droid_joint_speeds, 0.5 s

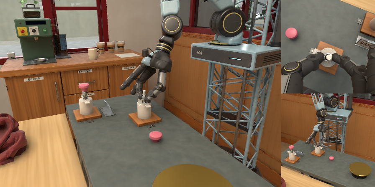R joints 31 33 42 142 43 -26 35, 594 63 103, 50 7 -86, 18 -98 3, 15, tips 0 -21 176, 30 103 173, 0 17 178, -30 95 176. Torso joints 553. Camera 1034 708 393, -51 -79 -34, -84 55 -2

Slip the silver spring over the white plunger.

[0.00, 0.00, 0.00, 0.00, 0.00, 0.00, 0.00, 0.82, 0.000, -0.017, 0.001, 0.000, 0.015, -0.010, 0.000, 0.020, 0.001, 0.000, 0.020, -0.011, 0.000]
